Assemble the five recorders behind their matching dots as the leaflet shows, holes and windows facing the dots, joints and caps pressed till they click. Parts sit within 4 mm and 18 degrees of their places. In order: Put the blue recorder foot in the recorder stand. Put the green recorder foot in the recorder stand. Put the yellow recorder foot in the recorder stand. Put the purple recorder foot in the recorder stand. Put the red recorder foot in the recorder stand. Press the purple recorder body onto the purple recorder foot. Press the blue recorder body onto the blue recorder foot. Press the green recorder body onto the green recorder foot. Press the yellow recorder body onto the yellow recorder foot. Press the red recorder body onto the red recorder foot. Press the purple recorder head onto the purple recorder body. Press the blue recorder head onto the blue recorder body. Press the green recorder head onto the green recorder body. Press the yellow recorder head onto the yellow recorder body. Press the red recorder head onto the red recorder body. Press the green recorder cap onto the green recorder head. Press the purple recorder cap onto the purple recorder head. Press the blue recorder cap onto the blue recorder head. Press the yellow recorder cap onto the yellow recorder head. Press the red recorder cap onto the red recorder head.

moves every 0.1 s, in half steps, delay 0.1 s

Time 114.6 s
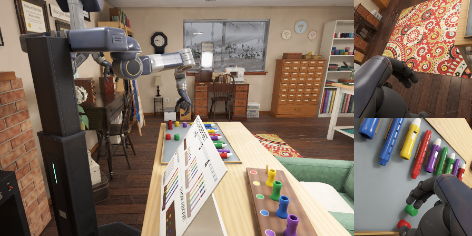C516 R504585577453586480583536457036t515521624i524572626m506573626r490540566l479539560e509504525 L392539614500600500425500434050t515485624i524421625m506421625r490460566l478461559e313537584

R444498551505528459500
R445498550509526458500
R445502547511526459500e420510558
R450504543513522465500
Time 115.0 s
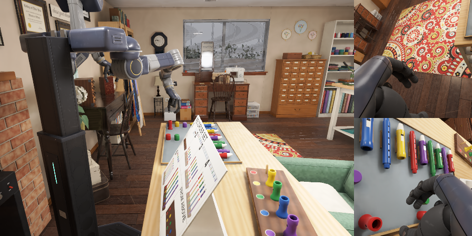C516 R493585590480597491579511440036t515521624i524572626m506573626r490540566l479539560e495505539 L392539614500600500425500434050t515485624i524421625m506421625r490460566l478461559e313537584

R457504539512516472500
R467510532507510485500
R475516524
R488510511
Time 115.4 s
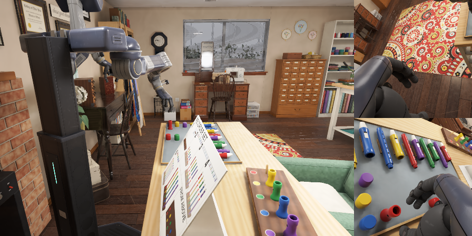C516 R484587600500600499572499430036t515521624i524572626m506573626r490540566l479539560e479509548 L392539614500600500425500434050t515485624i524421625m506421625r490460566l478461559e313537584

R497502500
hold
hold
hold
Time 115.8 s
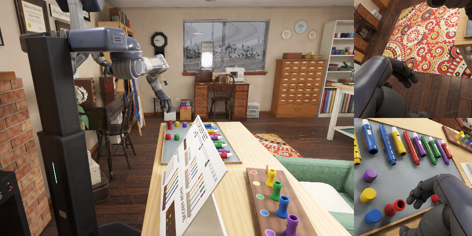C516 R482588601500600499572500430036t515521624i524572626m506573626r490540566l479539560e476511549 L392539614500600500425500434050t515485624i524421625m506421625r490460566l478461559e314537585

hold
hold
R503500497
hold
hold
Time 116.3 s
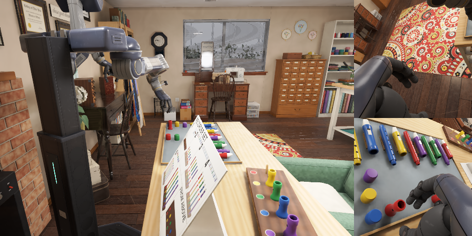C516 R483588602500600499572500430036t515521624i524572626m506573626r490540566l479539560e476511549 L392539614500600500425500434050t515485624i524421625m506421625r490460566l478461559e313537584

R500498494
hold
R502498496501500499500 B501501495
B505504482
B511507464
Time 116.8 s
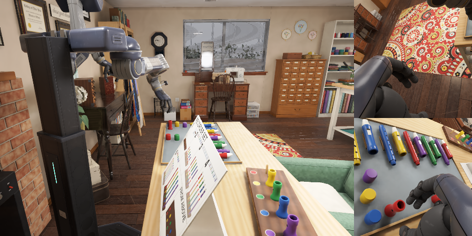C516 R483588601500600500571500430036t515521624i524572626m506573626r490540566l479539560e477511549 L393538614500600500424500434050t515485624i524421625m506421625r490460566l478461559e314537585

B515510450
B517512442
B517512442
B515510449
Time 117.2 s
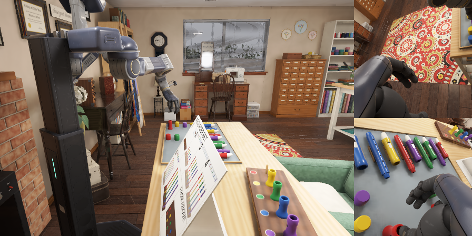C516 R498589595500600500561500421036t515521624i524572626m506573626r490540566l479539560e484511544 L410539621500600500416500446050t515485624i524421625m506421625r490460566l478461559e328537602

B511507463
B505503481
hold
hold
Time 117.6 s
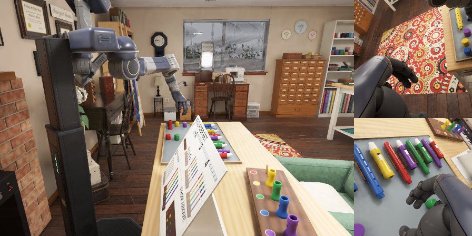C516 R509589588500600500551500414036t515521624i524572626m506573626r490540566l479539560e490511538 L425539624500600500410500456050t515485624i524421625m506421625r490460566l478461559e341537615

hold
hold
hold
hold
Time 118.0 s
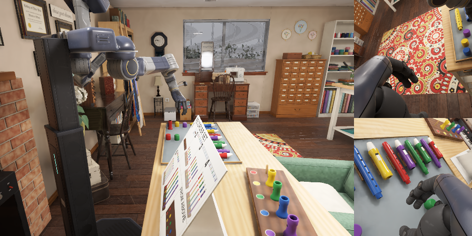C516 R509588587500600500551500414036t515521624i524572626m506573626r490540566l479539560e490511539 L424538623500600500410500456050t515485624i524421625m506421625r490460566l478461559e341537615

hold
hold
hold
R486496500500492500500t500499500i500502500m500501500
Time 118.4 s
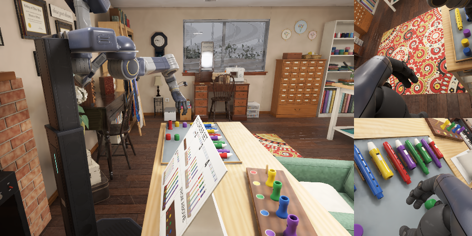C516 R509588588500600500551500414036t515521624i524572626m506573626r490540566l479539560e490511539 L425539623500600500410500456050t515485624i524421625m506421625r490460566l478461559e341537615

R470496506500484500500t500494500i500507500m500506500
R457494513500474500500
R449494513500466500500
R442500514500460500500
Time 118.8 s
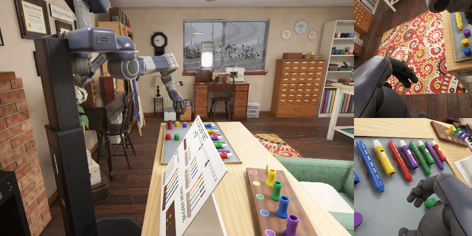C516 R503588590500600500561500421045t515517624i524577626m507577626r490540566l479539560e489509539 L425539623500600500410500456050t515485624i524421625m506421625r490460566l478461559e341537615

R443510516501456501500e486486508
R456526512501458501500
R472536505500466500500
R487536501500476500500
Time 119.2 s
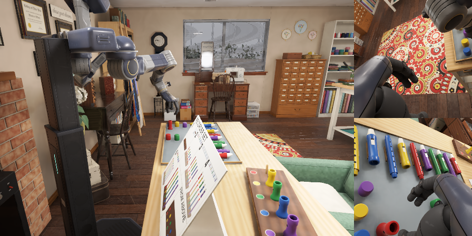C516 R492590594500600500583500444048t515515624i524579626m507579626r490540566l479539560e487507541 L424539623500600500410500456050t515485624i524421625m506421625r490460566l478461559e341537615

R497528500501484501500
R500516497501492501500
hold
hold
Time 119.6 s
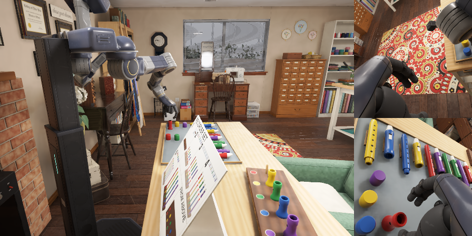C516 R490597594500600500590500456048t515515624i524579626m507579626r490540566l479539560e487509541 L425539623500600500410500456050t515485624i524421625m506421625r490460566l478461559e341537615

hold
R500512497t500506500i500494500m500494500
R500526497501500499500
R500532497t500506500i500494500m500494500
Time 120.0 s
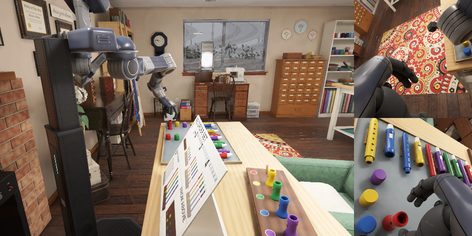C516 R490599594500600500590500455042t515518624i524575626m506575626r490540566l479539560e487510541 L425539623500600500410500456050t515485624i524421625m506421625r490460566l478461559e341537615

R500530497t500504500i500494500m500494500
R499522499t500504500i500494500m500494500
R499514499500500500500t500504500i500494500m500494500
R500506497t500504500i500494500m500494500
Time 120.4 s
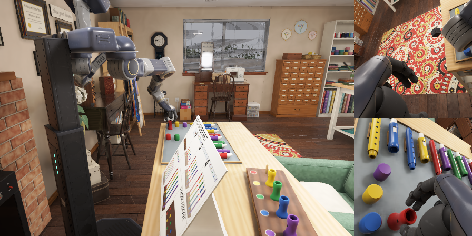C516 R490605594500600500590500456029t515524624i524568626m506568626r490540566l479539560e485515542 L425539623500600500410500456050t515485624i524421625m506421625r490460566l478461559e341537615

R502502496t500504500i500494500m500494500e494500506
Rt500505500i499494500m500494500
R500500497t499500500m500498499
Rt500507498i499496498m500496497
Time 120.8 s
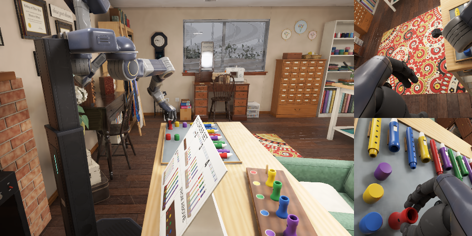C516 R490606594500600500590500456021t515526625i524562626m507562627r490540566l479539560e484515542 L425539623500600500410500456050t515485624i524421625m506421625r490460566l478461559e341537615

Rt501514496i499494498m499494497r500500497l500500498
R499498496t502520494i499493497m499492497l501500497
R500494497r500500497
R500490497t502518495i499491497m500491496r500500497l501501497
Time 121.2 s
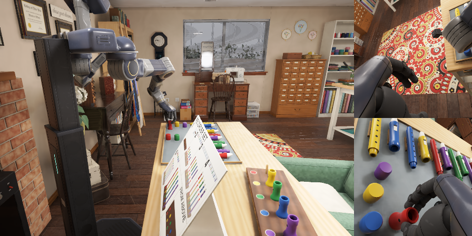C516 R490606594500600500590500456018t515528624i524561625m506562625r490540563l479539557e484515542 L425539623500600500410500456050t515485624i524421625m506421625r490460566l478461559e341537615

R500482497r500500497
R500468497t501512497i499493498m500493497r500500497l500500498
R502454496r500500497l500500498
R502442496i498494498l500500498
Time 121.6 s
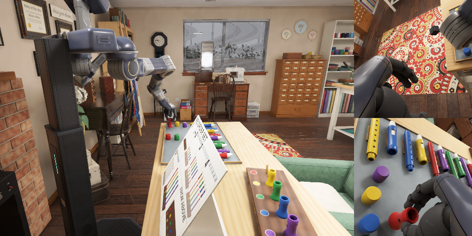C516 R490600594500600500590500455019t515527624i524561625m506562625r490540560l479539554e486513542 L425539623500600500410500456050t515485624i524421625m506421625r490460566l478461559e341537615

R499436496r500501498l500501498e506460497
R500446497e500464500
R500462497
R499480496r499501499l500501499
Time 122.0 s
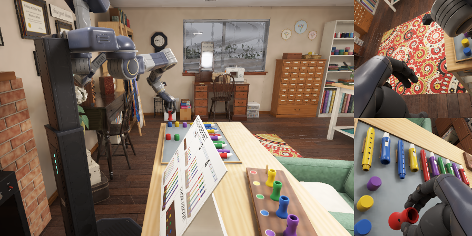C516 R490589594500600500590500455019t515527624i524561625m506562625r491541557l479540552e488504540 L425539623500600500410500456050t515485624i524421625m506421625r490460566l478461559e341537615

hold
hold
Rr500501499l500501499
R503498494
R513492479
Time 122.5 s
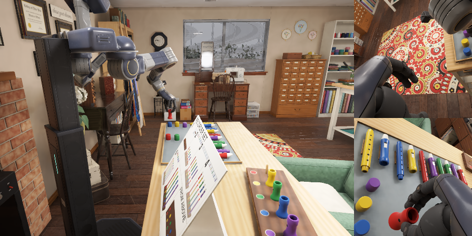C516 R490587594500600500590500455019t515527624i524561625m506562625r490542556l478542551e488503540 L425539623500600500410500456050t515485624i524421625m506421625r490460566l478461559e341537615

R525488459499500501500
R541488441495494513500
R554488426492488524500t501514497i499493498r500501500e569472431
R563490415492484530500t501515496i499492498m500492497e574470412
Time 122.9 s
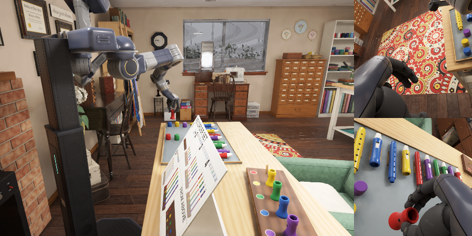C516 R496585585494600498591505458019t515527624i524561625m506562625r490542556l478542551e496499533 L425539623500600500410500456050t515485624i524421625m506421625r490460566l478461559e341537615

R567492411494480534500t501517495e573476397
R568492407496478534500t502518495i499491497m499491497e565482388
R567492405501478533500e555486378
R568492404504478530500e544494375
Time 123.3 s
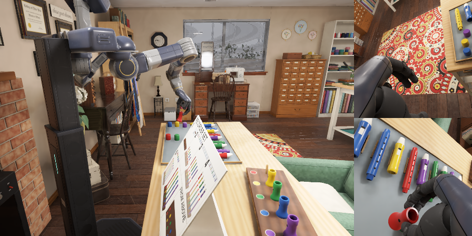C516 R510583565471595492592526472018t515528624i524561626m506562626r490543556l478542551e511493510 L425539623500600500410500456050t515485624i524421625m506421625r490460566l478461559e341537615

R568492404507476527500e531496373
R569494401509476524500e520502370
R569494401514476520500e510520366
R567494402517478517500e500538367
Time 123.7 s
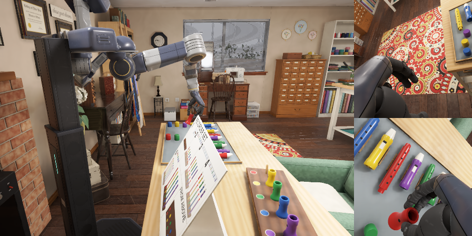C516 R525582543454588491589545491018t515528624i525560625m506561626r490543556l478542551e518492481 L425538623500600500410500456050t515485624i524421625m506421625r490460566l478461559e341537615

R566494401518478513500e487534377
R567494400520478509500e475524388
R566494401521478505500e468524397
R564494399521478499500e464528407
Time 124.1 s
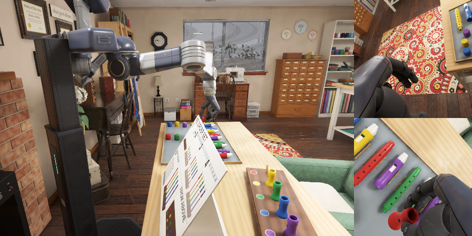C516 R540580522447585495584553512018t515528624i525560625m506561626r490543556l478542551e515499454 L425538623500600500410500456050t515485624i524421625m506421625r490460566l478461559e341537615

R564494399521480493500e461526419
R564494399520482489500e460532430
R563494401517482486500e462536440
R561496402516482482500e464534448
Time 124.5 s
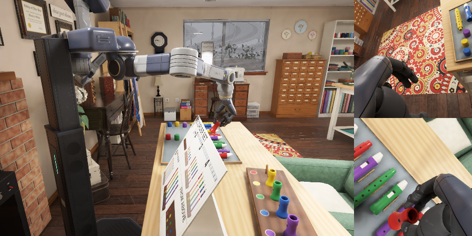C516 R554579500452588501583545533018t515528624i524560625m506561626r490543556l478542551e506505435 L425538623500600500410500456050t515485624i524421625m506421625r490460566l478461559e341537615

R563496401515484478500e466528458
R560498401510488476500e465532464
R560496401508490473500e469534471
R559500402506490472500e478530480
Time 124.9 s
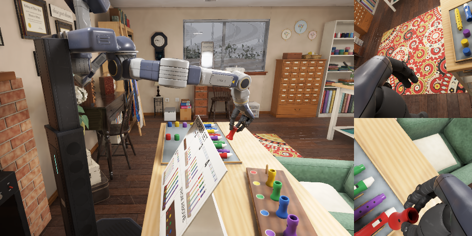C516 R569579478467594506585527545018t515528624i524560625m506561626r490543556l478542551e498512424 L425538623500600500410500456050t515485624i524421625m506421625r490460566l478461559e341537615

R560502404502492470500e480528485
R560506404496494467500e486532491
R557510406494496467500e486530494
R550518419492498474500e498528504
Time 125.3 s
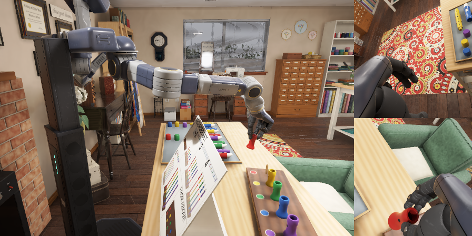C516 R583580457489599505586507550018t515528624i524560625m506561626r490543556l478542551e493519421 L425538623500600500410500456050t515485624i524421625m506421625r490460566l478461559e341537615

R541526433492500480500e507528510
R528532457
R515530478
R503518492499500499500
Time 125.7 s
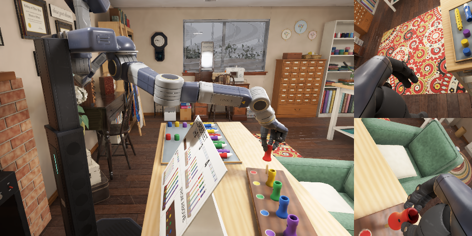C516 R592587444500600501586499550018t515528624i524560625m506561626r490543556l478542551e494525423 L425538623500600500410500456050t515485624i524421625m506421625r490460566l478461559e341537615

Rt502515496i498493498m500492497
Rt502513497i498494498m500494497
R496498501
Rt501513497
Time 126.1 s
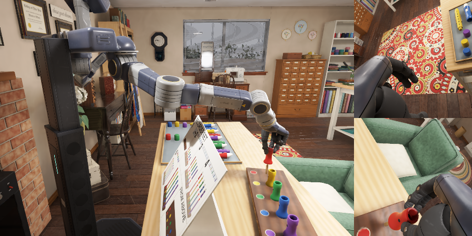C516 R592589443501600500587499550019t515527624i524561626m506561626r490543556l478542551e494527424 L425538623500600500410500456050t515485624i524421625m506421625r490460566l478461559e341537615

hold
hold
R497496503
hold
hold
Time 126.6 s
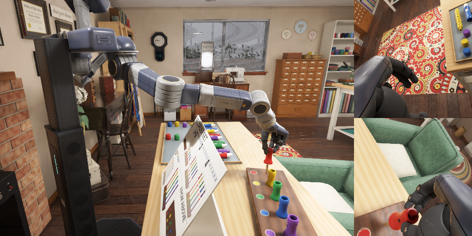C516 R592589443501600500587499550019t515527624i524561625m506561625r490543556l478542551e494527424 L425538623500600500410500456050t515485624i524421625m506421625r490460566l478461559e341537615

hold
R497502500501500501500
R494506500
R494510500
R496514498
